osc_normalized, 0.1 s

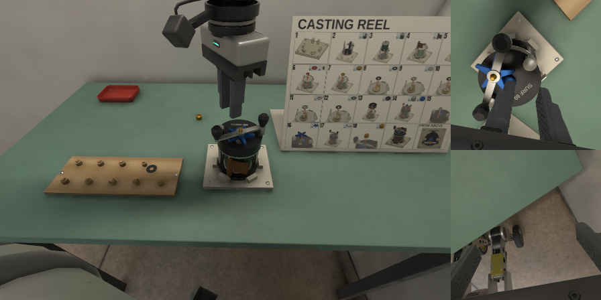R 400 -357 1075, 0 0 -100, 0 -100 0, 110. L 398 133 1013, 1 0 -100, 62 78 0, 26. Base. Head 22 45. Camera 115 30 1203, 65 26 -71, 37 -93 0

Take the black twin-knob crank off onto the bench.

[0.000, 0.000, 0.000, 0.000, 0.000, 0.000, -1.00, -0.036, -0.042, -0.003, 0.007, -0.010, -0.055, 0.53, 0.000, 0.000, 0.000, 0.000, 0.000]
